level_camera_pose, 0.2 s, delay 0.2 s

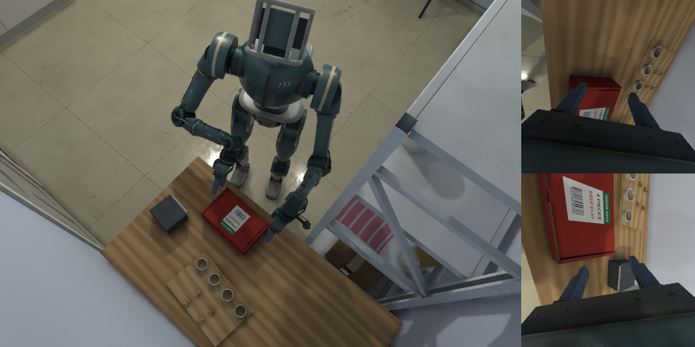R -69 1494 553, -27 74 -62, -33 -68 -66, 72. L 156 1479 365, -29 90 -32, -59 -43 -68, 75. Base. Camera 1671, 7 92 38, 100 -7 0
R483873388473574438467432434072 L539870341471590468441457432075 B500500500

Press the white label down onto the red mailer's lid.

R478871392477575438471433431080
